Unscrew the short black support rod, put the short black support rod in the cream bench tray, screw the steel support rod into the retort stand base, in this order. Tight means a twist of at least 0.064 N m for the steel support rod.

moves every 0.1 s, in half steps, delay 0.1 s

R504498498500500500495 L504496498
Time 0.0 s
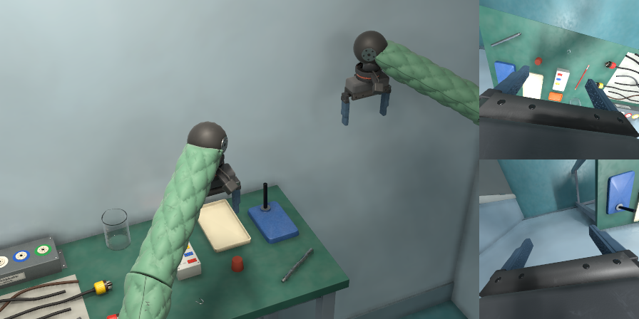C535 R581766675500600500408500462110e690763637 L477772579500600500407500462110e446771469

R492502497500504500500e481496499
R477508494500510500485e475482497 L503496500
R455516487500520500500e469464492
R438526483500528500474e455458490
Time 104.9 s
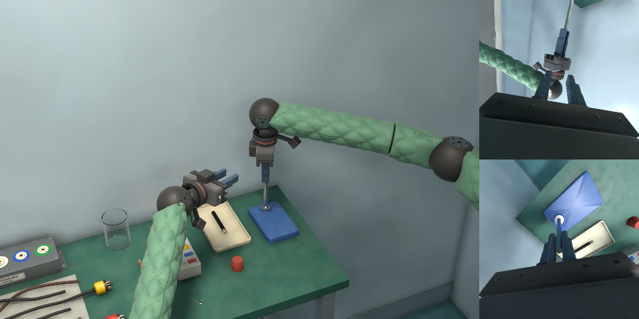C535 R512806661500600500482500402011e633765623 L488778630560519577421500561029e448804466

R504498498500610503500e479506492
R504498498502612501500
R504498498502612501500
R504498498502612501500e475506490
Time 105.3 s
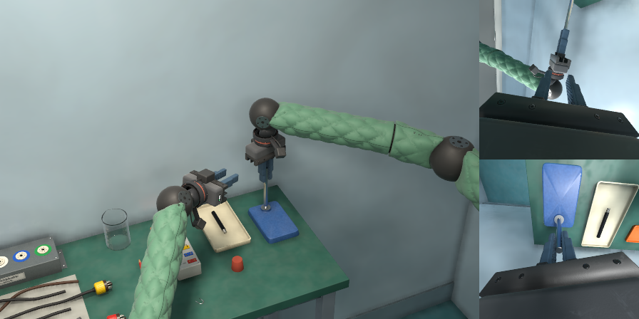C535 R512806661500600500417500444011e633765623 L488778630560519577421500561029e448804466

R504498498502610501500
R504498498502610501500e475504490
R504498498500612500500
R504498498500612500500e477504488
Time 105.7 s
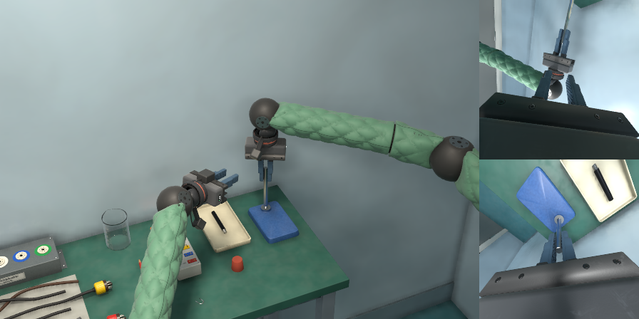C535 R512806661500600500402500521011e633764623 L488778630560519577421500561029e448804466

R504498498502612501500
R504498498502612501500
R504498498500612500500e477506488
R504498498500604500500
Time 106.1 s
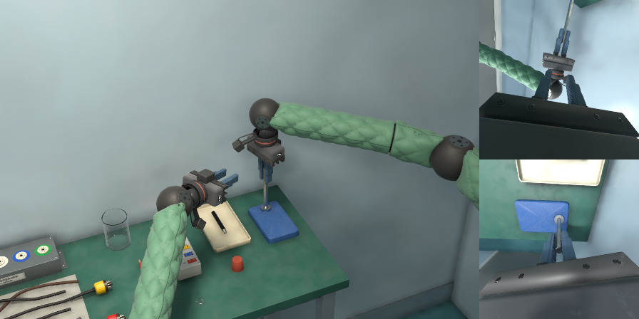C535 R512806661500600500447500585011e633764623 L488778630560519577421500561029e448804466

R504498498502568501500
R504498498502526501500
hold
hold
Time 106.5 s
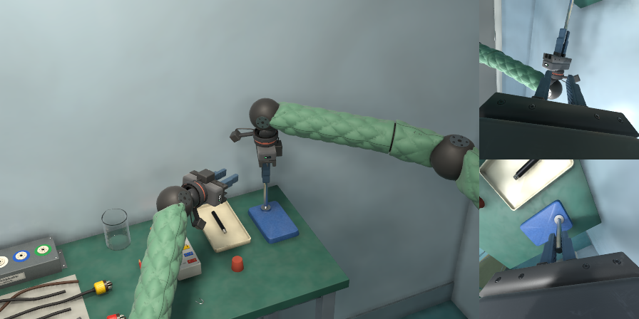C535 R512806661500600500494500600011e634763623 L488778630560519577421500561029e448804466

R504496498500500500500
hold
hold
hold
R504496498500500500500
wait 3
R504496498500500500510
R504496498500500500507
hold
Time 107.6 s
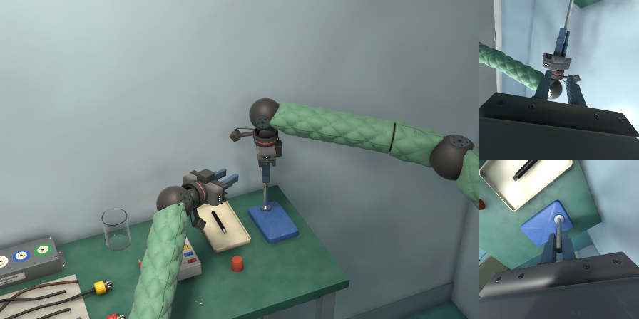C535 R512806661500600500495500600012e634764623 L488778630560519577421500561029e448804466

R504496498
R504496498500498500500
R503496500500472500500
R501498498502434501500
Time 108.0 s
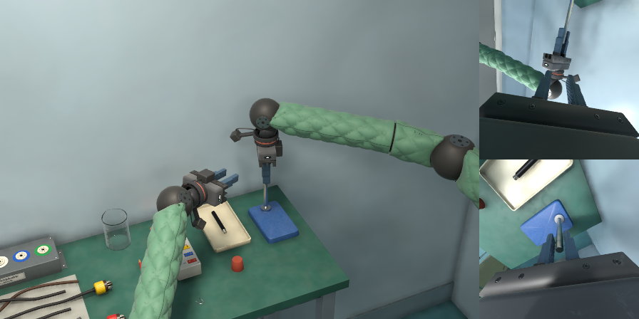C535 R512806661500600500493500600018e634764623 L488778630560519577421500561029e448804466

R501498498502406501500e475508490
R503496500500394500500
R503494500500390500500
R502498497500388500500e474510489
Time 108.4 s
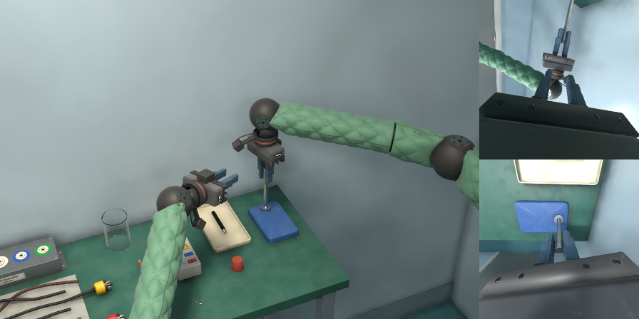C535 R512806661500600500425499566018e634764623 L488778630560519577421500561029e448804466

R502498497500390500500
R504496498500390500500
R504496498500388500500e475512490
R503496500500388500500
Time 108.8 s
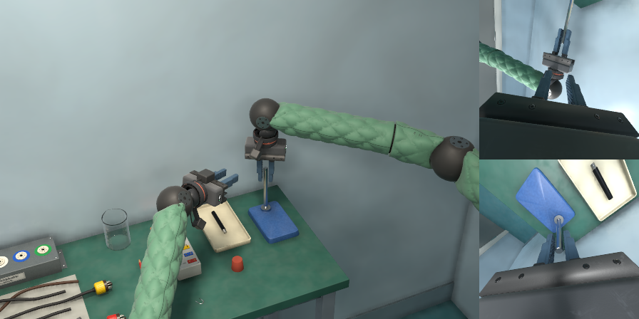C535 R512806661499600500400499504018e634765623 L488778630560519577421500561029e448804466

R503496500501388498500
R504500498501388498500e472510487
R504498498500388500500
R504496498500388500500
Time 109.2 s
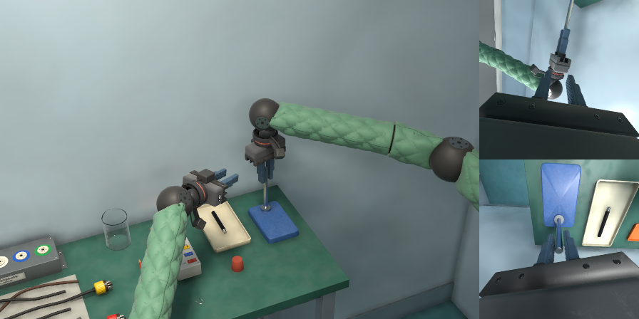C535 R512807661500600500428500430018e633765623 L488778630560519577421500561029e448804466

R504496498500388500500e478510489
R504498498500390500500
R503496500500390500500e475502487
R501498498500390500500
